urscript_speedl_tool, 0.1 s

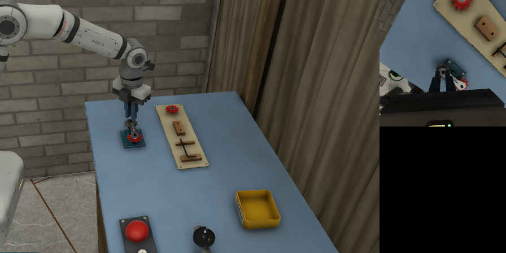R -99 839 1108, 0 100 1, 88 0 -48, 11. Camera 910, 7 61 79, 99 -11 0

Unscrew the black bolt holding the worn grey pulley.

speedl(in_tool([0.002, 0.005, 0.029, 0.00, 0.00, 0.00]), a=5)
rq_move(229)
